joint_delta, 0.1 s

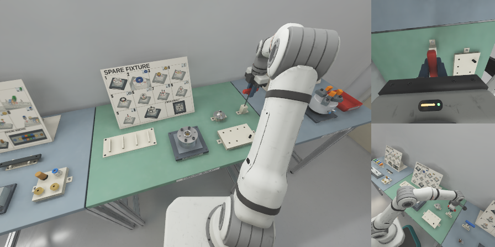R joints 18 34 82 0 64 56, 634 -184 989, 0 0 -100, -96 -29 0, 17. Torso joints 462. Camera 1 150 1489, 65 0 -76, 0 -100 0

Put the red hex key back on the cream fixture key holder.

R500503504500493500483
